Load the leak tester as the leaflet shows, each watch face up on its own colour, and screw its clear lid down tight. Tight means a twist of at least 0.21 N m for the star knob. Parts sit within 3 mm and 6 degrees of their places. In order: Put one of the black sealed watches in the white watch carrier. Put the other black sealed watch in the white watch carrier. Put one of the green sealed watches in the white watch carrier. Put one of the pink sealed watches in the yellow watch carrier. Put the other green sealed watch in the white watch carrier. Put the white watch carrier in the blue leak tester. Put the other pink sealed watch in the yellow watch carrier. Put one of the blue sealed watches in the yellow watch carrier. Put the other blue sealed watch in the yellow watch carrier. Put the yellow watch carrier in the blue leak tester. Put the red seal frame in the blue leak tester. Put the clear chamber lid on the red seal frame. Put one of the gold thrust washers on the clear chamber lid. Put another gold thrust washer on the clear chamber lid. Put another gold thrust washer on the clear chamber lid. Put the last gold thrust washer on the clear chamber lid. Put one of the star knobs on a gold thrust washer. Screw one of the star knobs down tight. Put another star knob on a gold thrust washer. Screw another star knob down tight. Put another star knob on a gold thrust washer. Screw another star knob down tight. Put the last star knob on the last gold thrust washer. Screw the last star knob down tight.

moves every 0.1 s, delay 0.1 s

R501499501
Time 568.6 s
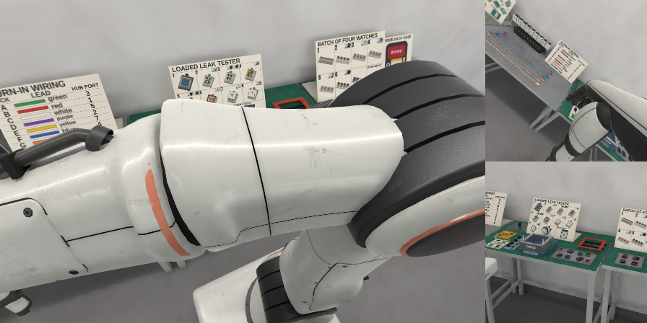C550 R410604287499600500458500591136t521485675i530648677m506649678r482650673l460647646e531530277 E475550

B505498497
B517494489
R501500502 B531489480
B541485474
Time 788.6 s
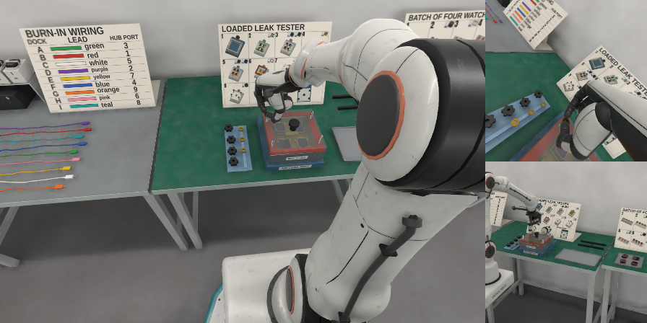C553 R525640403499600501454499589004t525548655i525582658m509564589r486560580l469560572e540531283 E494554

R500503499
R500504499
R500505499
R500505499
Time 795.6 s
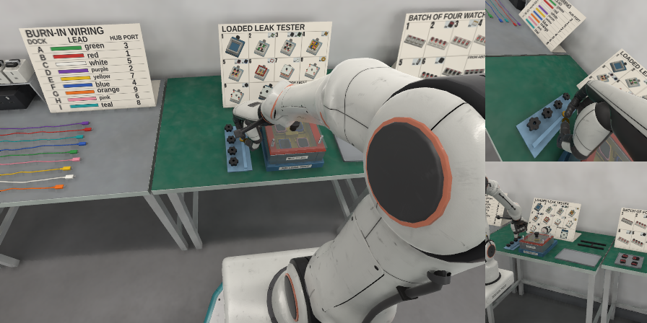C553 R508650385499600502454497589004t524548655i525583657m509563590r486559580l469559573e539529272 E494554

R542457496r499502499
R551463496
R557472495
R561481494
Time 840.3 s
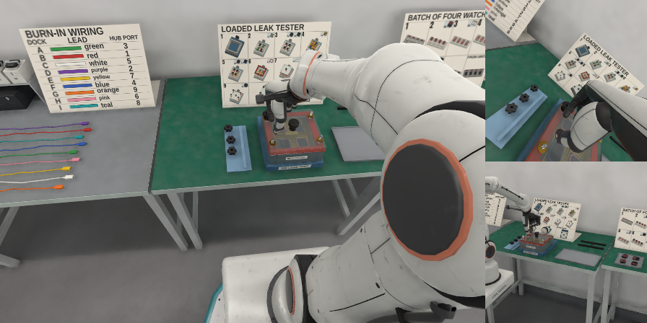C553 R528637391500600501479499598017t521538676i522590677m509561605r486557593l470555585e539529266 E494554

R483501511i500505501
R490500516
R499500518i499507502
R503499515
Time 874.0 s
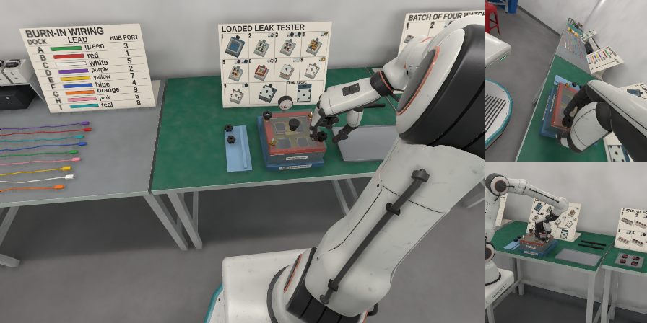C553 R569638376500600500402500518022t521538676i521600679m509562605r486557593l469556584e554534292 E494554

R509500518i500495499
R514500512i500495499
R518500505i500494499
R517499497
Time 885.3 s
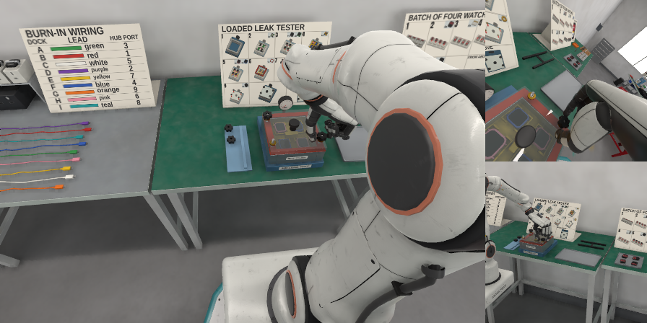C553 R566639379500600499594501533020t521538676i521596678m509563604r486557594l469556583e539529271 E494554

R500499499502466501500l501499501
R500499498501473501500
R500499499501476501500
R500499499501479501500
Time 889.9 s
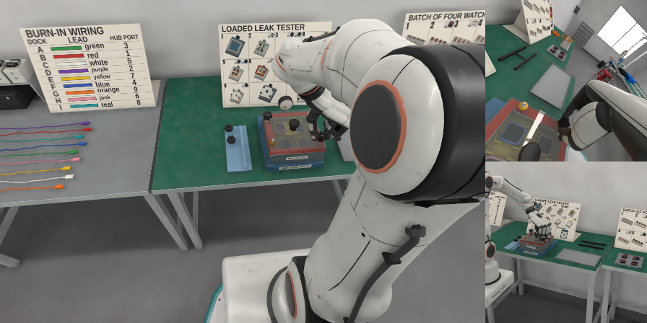C553 R567639379500600501600500493010t518544676i522586677m510564589r485561579l469559572e539531283 E494554

R499498502500527500500
R500498502500525501500
R500498502499516501500
Rt512527491
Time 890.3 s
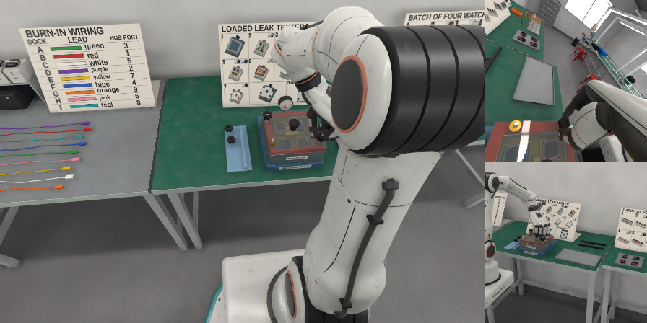C553 R567639379501600501589499455010t516544676i522586677m510564589r485561579l469559572e538534295 E494554

hold
hold
R500499499500500500500
Rt514527491
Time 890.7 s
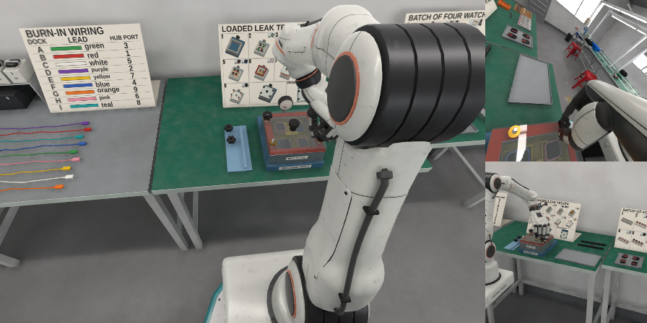C553 R567639379501600499587499451010t516544676i522586677m510564589r485561579l469559572e538534297 E494554

R500499500
hold
R501499500500500500500
hold
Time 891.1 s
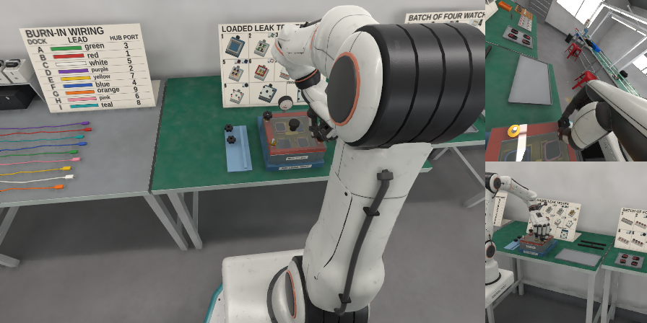C553 R567639379502600499587498451010t518544676i522586677m510564589r485561579l469559572e538534296 E494554

Ri503477492
hold
Rt510521494i503483494
R501499501500502502500t503507498i501494498
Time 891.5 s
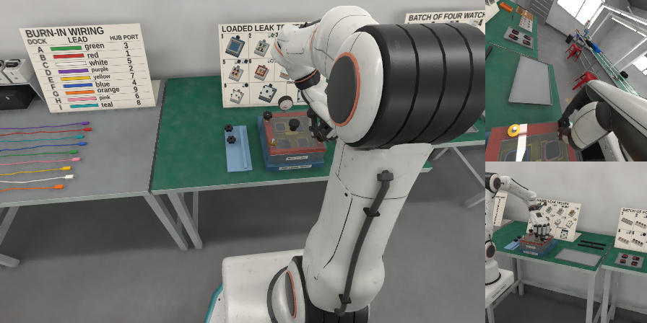C553 R567639379502600499588498452010t518544676i522586677m510564589r485561579l469559572e538534296 E494554

R501498503501503502500t500499500i500501500
Rt500499500
Rt502498500i500501500
Ri500501500
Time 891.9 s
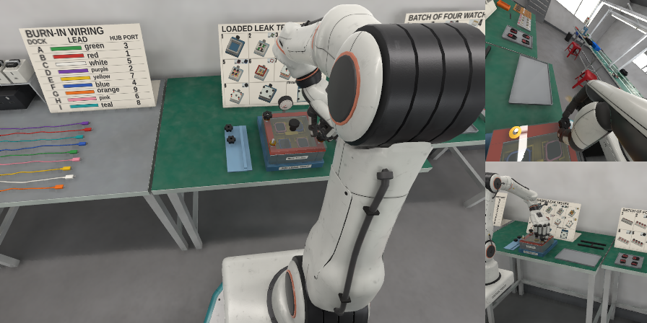C553 R567638380501600500587499450014t517541676i522589678m510564589r485561579l469559572e538534297 E494554

Rt502496500i500504500m500499502r500499502l500499502
R499500499500500501500t503496500i500505500m499501505r501496504
Rt502498501m499500507r500498508l501497507
Rm500496508r500499506l501499504
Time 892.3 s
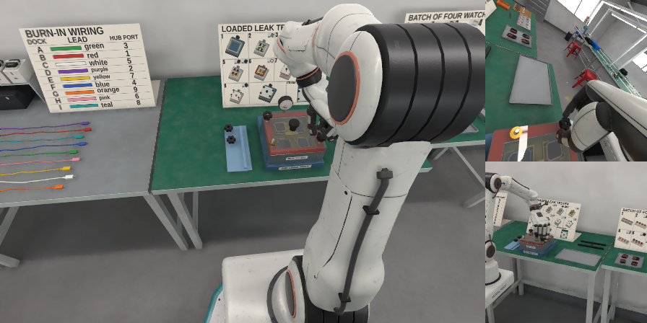C553 R567638380500600500586500450019t519538676i522593678m509564591r486559582l468558574e538534297 E494554

Rt501501500m500498509r500500504l502497505
Rm500500507r500500503l501498504
R500499499500498500500m499502505r500500503
R501499499500490500500i499500500m500500503r500500503l500500503
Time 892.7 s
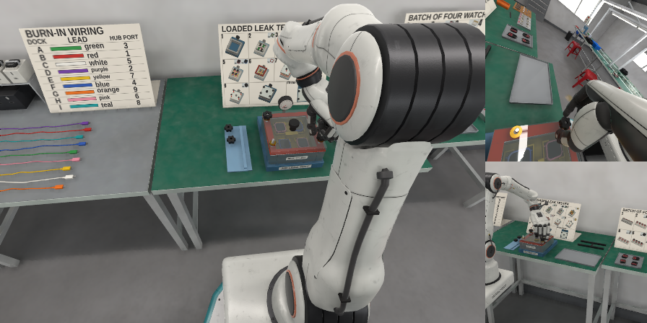C553 R567639380500600500586500450019t521538676i522595678m509562602r486557588l470555580e538534296 E494554

R501499499500479500500m500500502r500500503
R501499499500467501500r500500503l501501502
R501499499500459501500
R501499498501455500500
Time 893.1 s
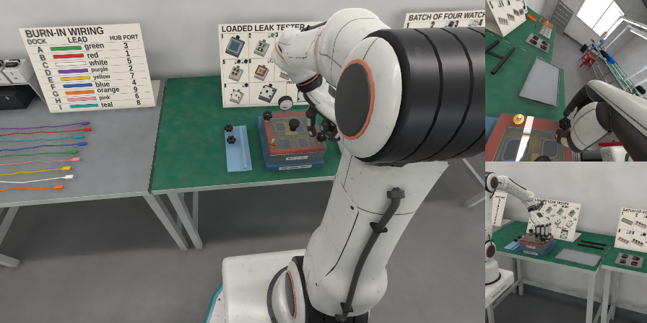C554 R567639380500600500597500478019t521538676i521596678m509562605r486557593l470555584e538532288 E494554

R501499498501454500500
R501499498501455500500
R501499498501456501500t499501500
R501499498502464501500
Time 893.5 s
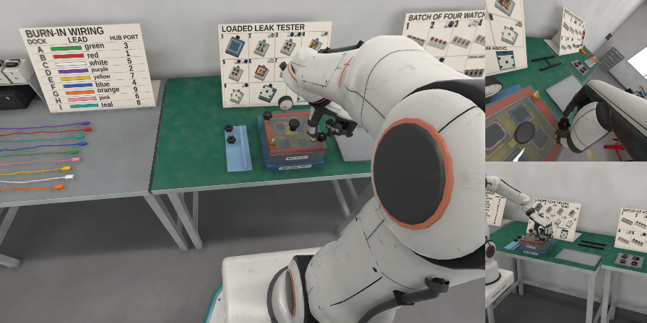C553 R567639380500600498589501545021t522536677i521596678m509562605r486558593l470555584e540529268 E494554

R501499499502472501500
R500499499501477501500
R500499499501478501500
R501499499502481501500
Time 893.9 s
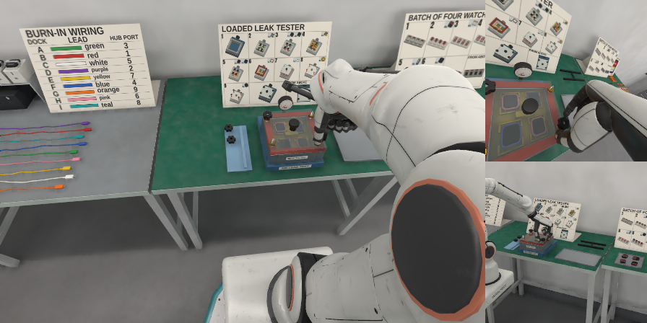C553 R567639380500600498559501581020t521537677i521596678m509562605r486558593l470555584e538530258 E494554

R501499500502483501500
R501499500501484501500
R501499500500485501500
R501499500501485501500
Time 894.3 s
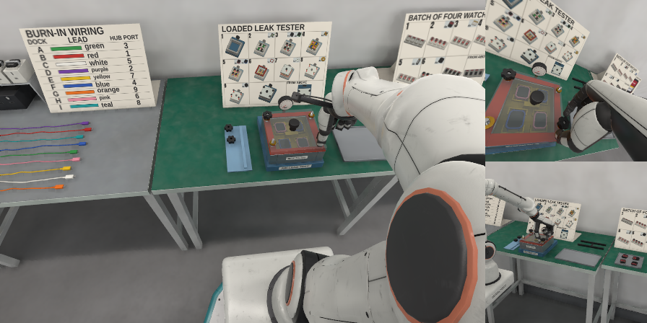C553 R567639380500600499535501594020t521537677i521596678m509562605r486558593l470555584e537530257 E494554

R500499500501484501500
R499499500500484501500i501498500
R497499500500484501500
R496499500501483501500
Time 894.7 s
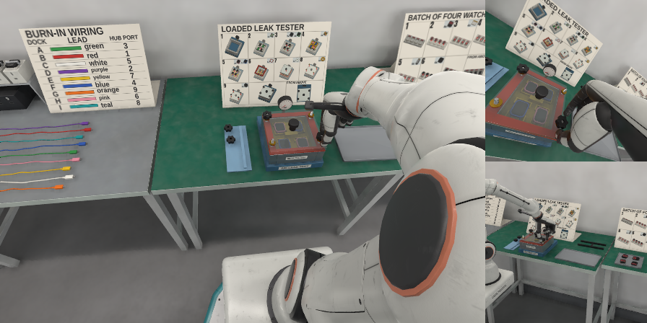C553 R568638380501600499512500599021t521538677i521597678m509562605r486558593l470555584e536530259 E494554

R494499500501482502500i501496499
R493499501500481503500
R491499500500477503500i502496499
R489498499500472503500i502496499
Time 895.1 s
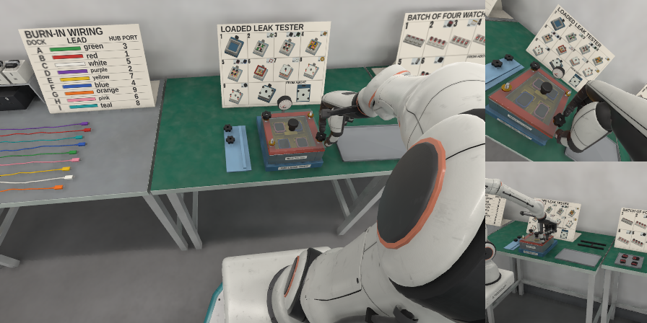C553 R570639380502600500488500599020t521538677i521596678m509562605r486558593l470555584e537530263 E494554

R493498499500469502500i500498500
R500499500500465502500i499501500
R502500500499460502500
R502500499499463502500
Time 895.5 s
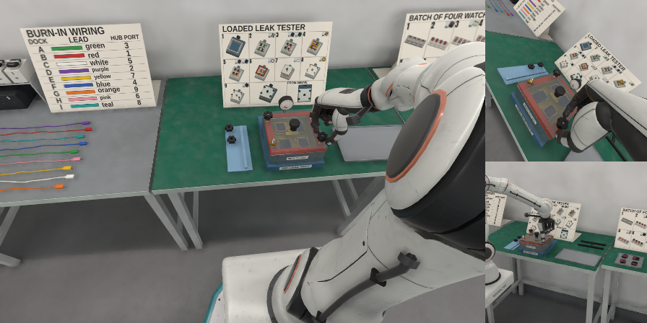C553 R567638380501600501445500583019t521537677i522594678m509562605r486558593l470555584e543530273 E494554

R501500499499470502500
R500500499499481501500
hold
hold
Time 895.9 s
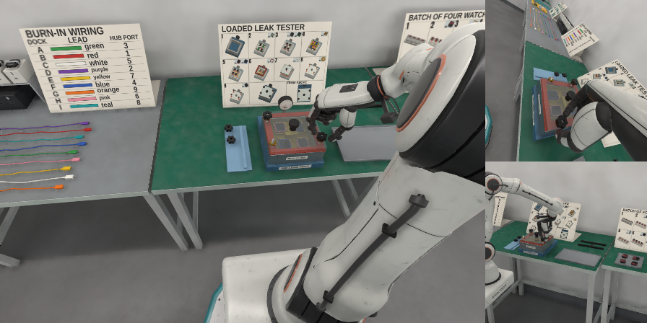C553 R567638380500600502414499550019t521538677i522594678m509562605r486558593l470555584e550532285 E494554

hold
R500500499499500500500
hold
hold
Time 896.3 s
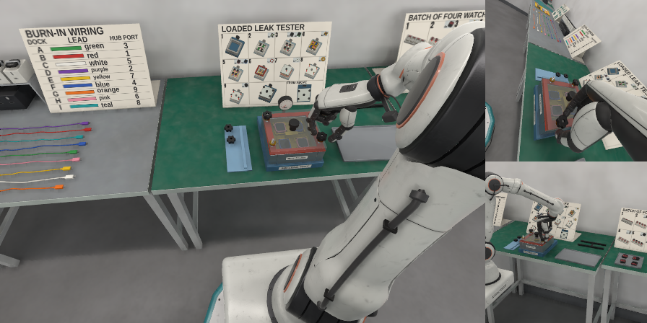C553 R568638379500600500414500550019t521538677i522594678m509562605r486558593l470555584e551532286 E494554

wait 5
R499500499
hold
hold
R499499498t500501500
R498499498500501500500t500505500i499497500
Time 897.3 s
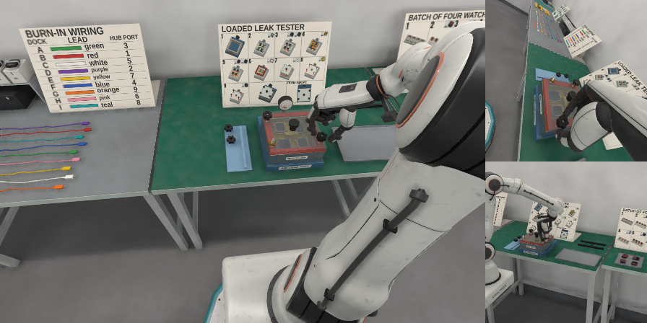C553 R567638379500600500414500550019t521538677i522594678m509562605r486558593l470555584e551532286 E494554

R498499498500507500500
R499499499500515500500t500505500i500496500
R499499499500527500500t500499500i500496500
R499500498500537500500i501496500
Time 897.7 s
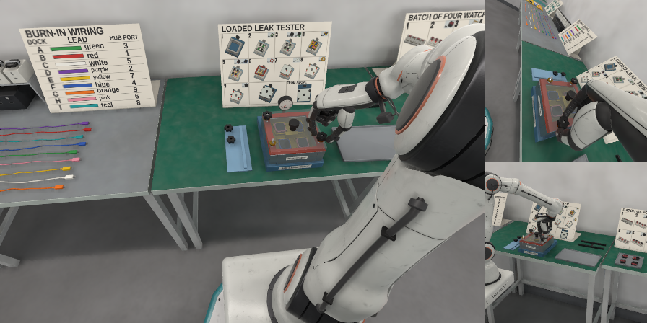C553 R567638379500600500420500560015t520541677i521592678m509562605r486558593l470555584e549531283 E494554

R499499498501538499500t502507498i501495499
R499499498501535498500t503520495i502486496m500500496r500500497l500501497
R499499498501533499500t503529491i503476491r500500496l501500496
R500499499501528499500t503528491i504473490m500500495r500500496l501501496
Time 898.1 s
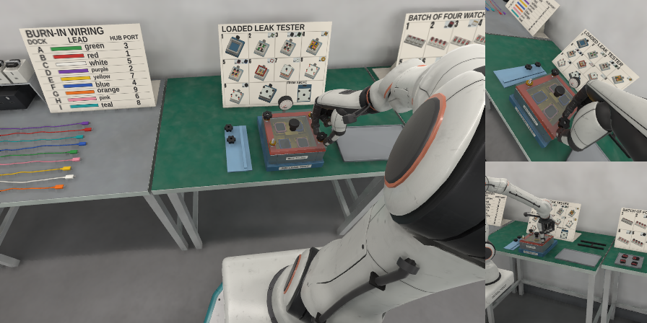C553 R566638379499600499462501593012t521543676i522590678m509562604r486558593l470556584e540529269 E494554

R501499499500525498500m500500495r500500496l501501496
R501499499500521498500r500500496
R499500499500518499500m500500496r500501496l500501497
R500499499500517498500t507525492m500500496r500501496l500501497
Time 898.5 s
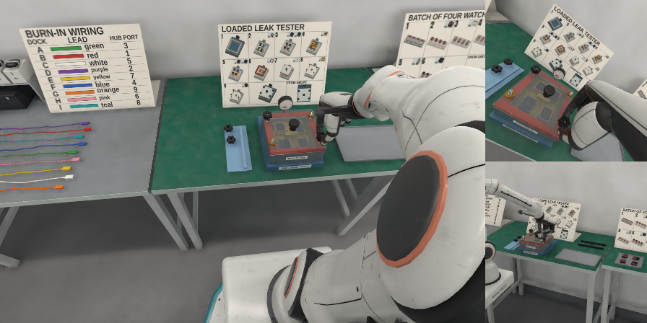C553 R566638379499600499500501600008t518546675i522588677m509562598r486558587l470557578e536530260 E494554

R501500499500517498500
R501500499500516499500t510525492m500500496r499501496l500501497
R501500499500516499500t511525492m500500496l500501497
R501500499500515499500
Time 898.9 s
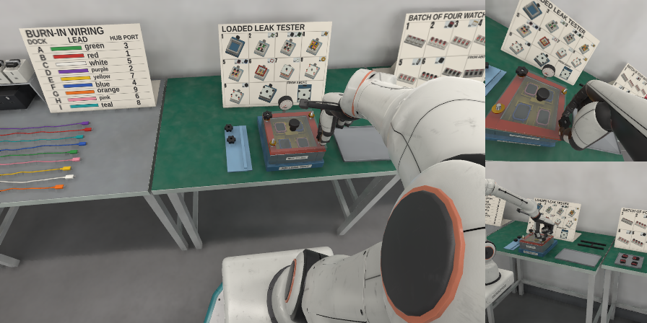C553 R566638379499600500524500597008t516546675i523588677m509563593r486559583l470558575e536530256 E494554

R501500498500511499500m500501497r500502498l500501499
R502500498499508499500
R502500499499507499500
R500500499500498500500t513525492
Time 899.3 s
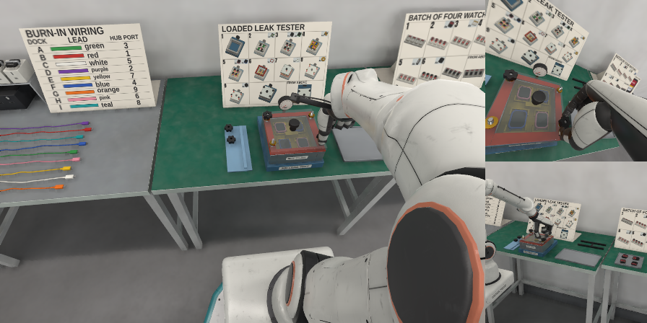C553 R566638379499600500540500592008t516546675i523588677m510563589r486560580l469559572e537530255 E494554

R500499499
hold
hold
hold
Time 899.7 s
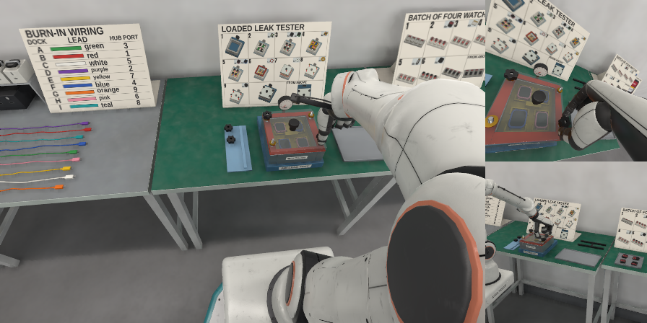C553 R566638379499600500537500593009t517546676i522589677m510564589r486561580l469560572e537530255 E494554

Rt508516496i501485496
Rt501503499i500497499
Rt500499500i500501500
Rt500499500i500501500
Rt501498500i500501500
Rt501498500i500502500
Rt501497500
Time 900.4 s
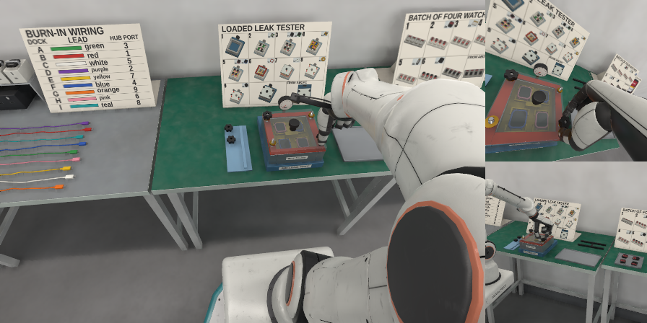C553 R566638379499600500538500593013t516543676i523591678m510564589r486561580l469560572e537530255 E494554

Rt501498500
Ri500501499
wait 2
Rt501498500i500500501m500499503r500499502l500499502
Rt502498501i499500501m500499508r500498506l500500504
Rt503498501i499501501m500497510r500498505l500498505
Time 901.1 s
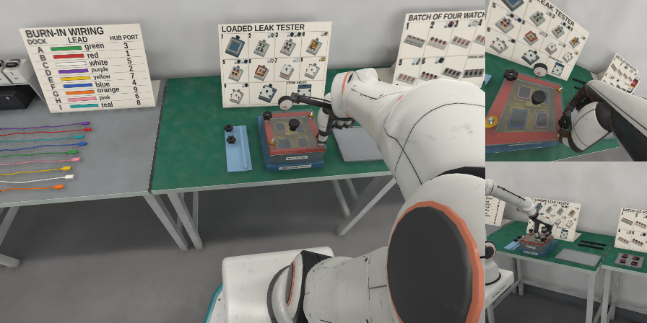C553 R566638379499600500538500593017t517541676i523594677m510563589r486560580l469559573e537530255 E494554

Rm500497507r500498509l501497508
Rt502499500m499498505
Rm499500503r500499506l501498504
R500497500t501500500m500500503r500500503l501500502
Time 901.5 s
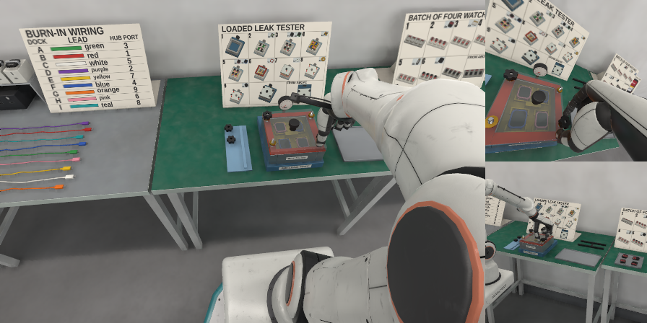C553 R566638379499600500538500593017t520538676i522595678m509559600r486557590l469556582e537530255 E494554

R500490500m500501503r500500502l501500502
R498482500501499500500
R494477501500496500500m500501502
R488476503500491500500m500501502
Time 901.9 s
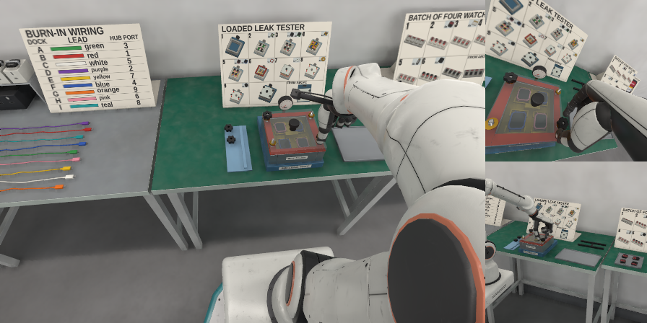C553 R565634379499600501538499593018t521538676i522595678m509560603r486557593l470556584e536531253 E494554

R479482505500484501500m500501502
R471487507500479501500m500502502
R465492509500476501500
R461494510500475501500
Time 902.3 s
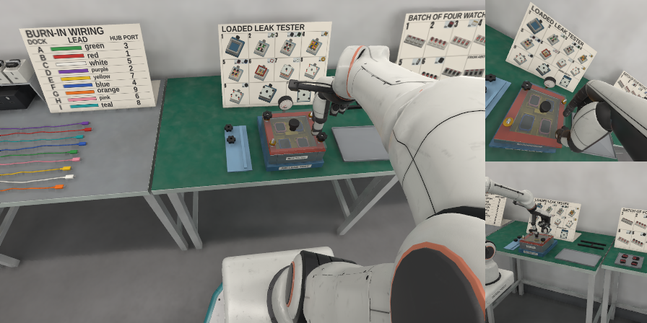C553 R557626381500600501517499599018t521538676i522595678m509561605r486557593l470556584e536531250 E494554

R458498511500475501500
R456500511500474502500
R456503511500474502500
R455505511500475502500
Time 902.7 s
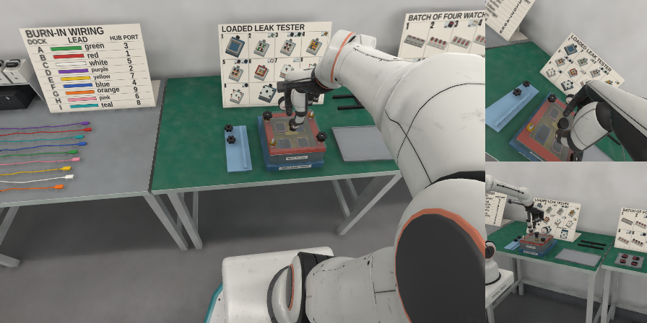C553 R539625385501600500479500598019t521538676i522595678m509562606r486557593l470556584e538530256 E494554

R455508511500475502500
R456511511501475502500
R456514511501475503500
R457518510500475503500
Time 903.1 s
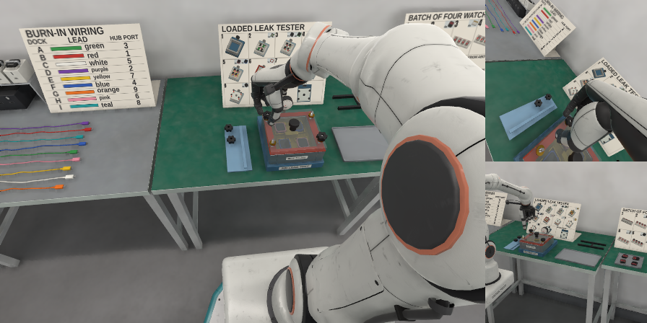C553 R520628391502600500444501583019t521538676i522595678m509562606r486557593l470556584e540529268 E494554

R459524510500475502500
R463529509500476502500
R469533507500479502500
R476534505501484502500
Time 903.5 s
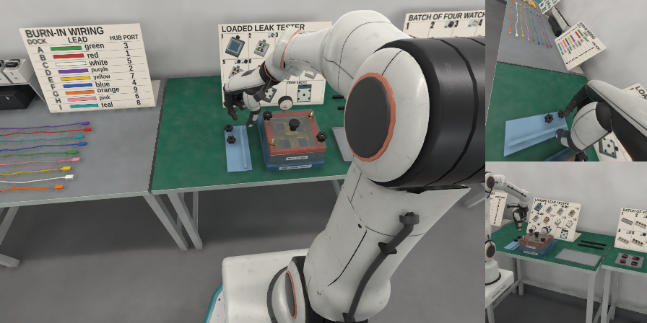C553 R502638395501600500417501556019t521538676i522595678m509562606r486557593l470556584e538532286 E494554

R484533503501491502500
R492528501500496502500
R497521499
R500512499
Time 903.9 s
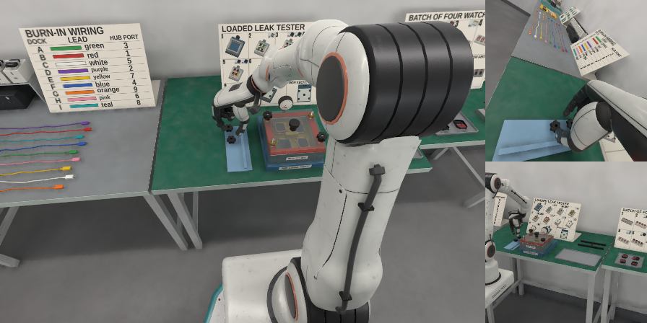C554 R494652397500600500409500542019t521538676i522595678m509562606r486557593l470556584e536535299 E494554

R501505499
hold
R500499499501500500500
R500499499
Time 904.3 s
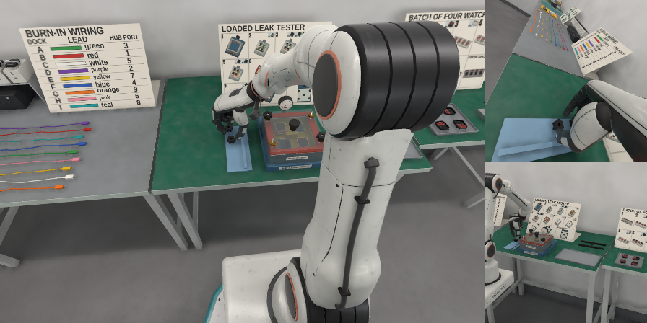C554 R494655397500600500409500542019t521538676i522595678m509562606r486557593l470556584e536536301 E494554

hold
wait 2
R501499499
R502499499
hold
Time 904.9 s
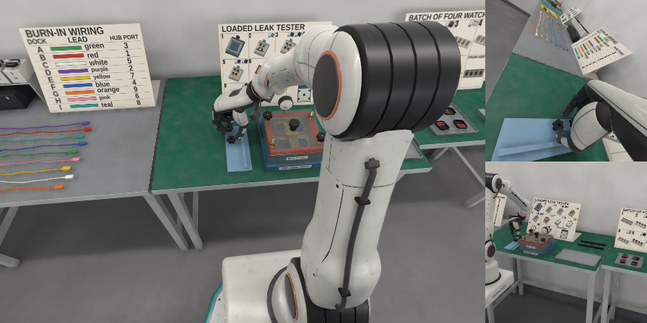C553 R494655397500600501409500542019t521538676i522595678m509562606r486557593l470556584e536536301 E494554

hold
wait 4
R500504499
R500510498500501500500
R500511498
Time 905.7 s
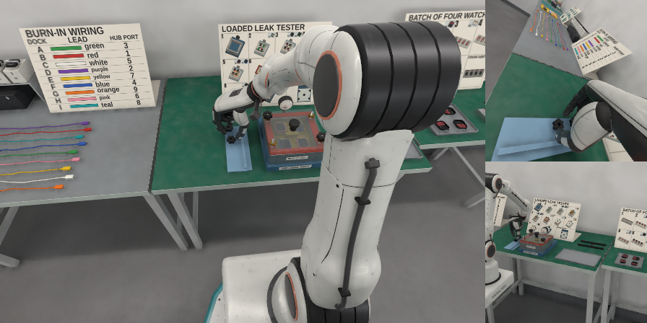C553 R494656397500600501409500542019t521538676i522595678m509562606r486557593l470556584e536536301 E494554

R500509499
R500506499500500500500
R501504499
hold
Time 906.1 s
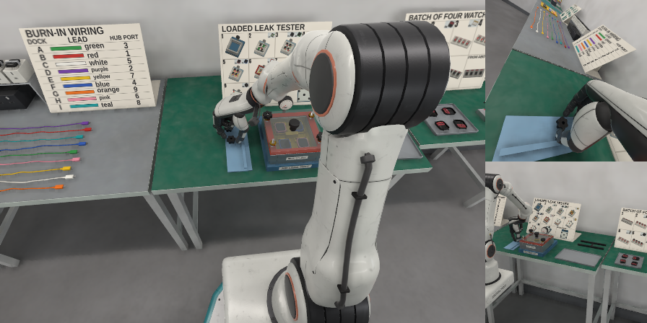C554 R494661396500600500409500542019t521538676i522595678m509562606r486557593l470556584e536537303 E494554

hold
hold
Rt501504500i500495500
hold
Rt500504500i500495500
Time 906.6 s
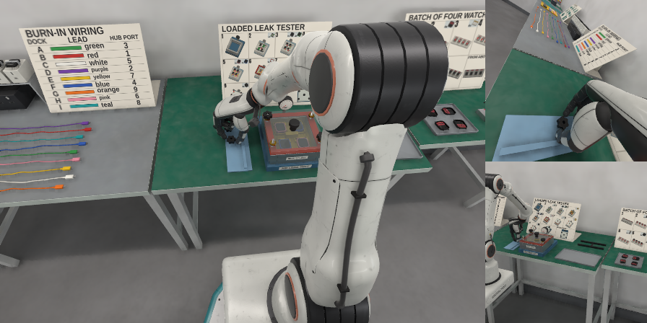C553 R494661397500600500409500542017t521539676i522594678m509562606r486557593l470556584e536537303 E494554

Rt500503500i500495500
Rt499503500i500495500
Rt500501499i500497499m499500499
Rt501506499i501494498m500500497r500500498l500500498
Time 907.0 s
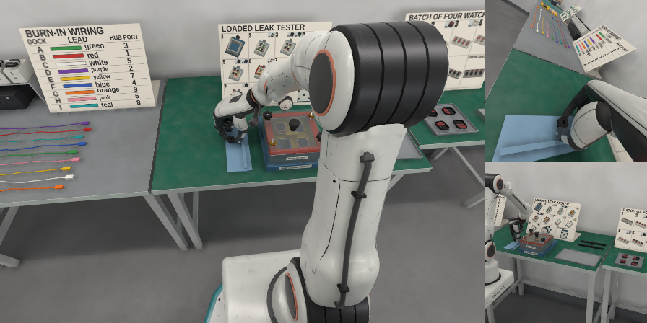C553 R494661397500600500409500542012t521542677i522589679m509562606r486557593l470556584e536537303 E494554

Rt501511497i501490497m500499495r500500496l501500496
Ri501491497m500500495r500500496
Rt501512497i502490497m500500495r500500496l501501496
Rm500500496r500500496l501501496
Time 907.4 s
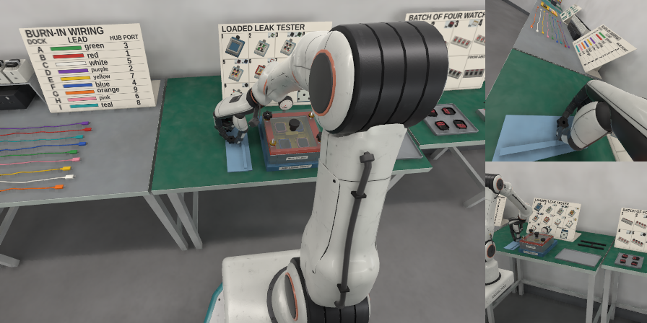C554 R494661397500600500409500542010t522543676i522588678m509562601r486557590l470556581e536537303 E494554

Rm500500496r500501496
Rm500500496r500501496l500501497
R500495499m500500496r500501496l500501497
R501489499m500500496r499501496l500501497
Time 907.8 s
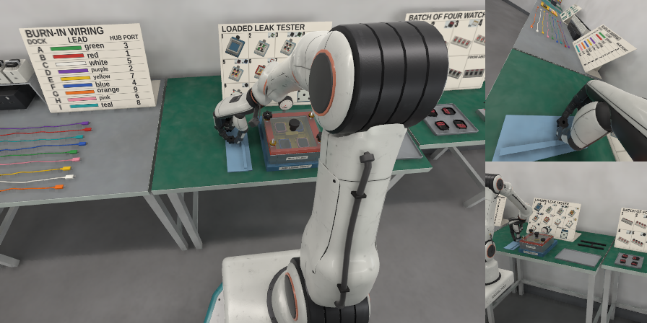C554 R494661397500600500409500542010t522544676i523588678m509563596r486557585l470557577e536537303 E494554

R503479499m500500496r499501497l500501497
R505471500
R511463501500499500500m500501497r500502498l500501499
R519458502499497500500
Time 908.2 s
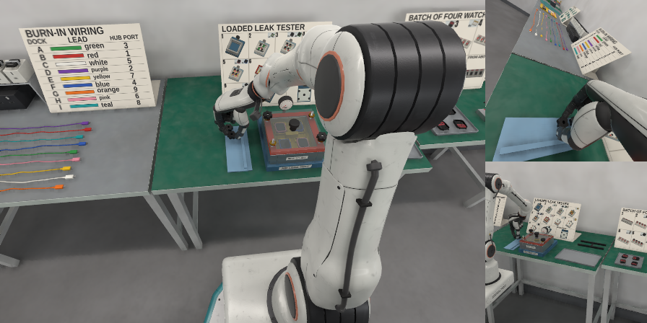C554 R495653397500600501409500542010t522544676i523588678m509563591r486558581l469559573e536535299 E494554

R529456503499496500500
R539458505499495500500r499502499
R547465506499495500500
R552472507499495500500
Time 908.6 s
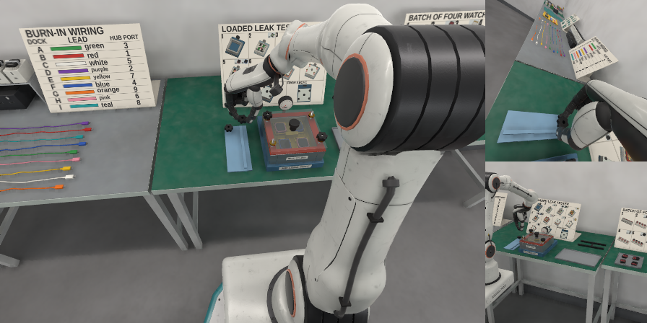C553 R507635398499600501407499537011t522544676i523588678m509564589r486560580l469559572e540533294 E494554

R555478507498494499500
R558484507498494499500
R560490508499494499500
R559496508499494500500
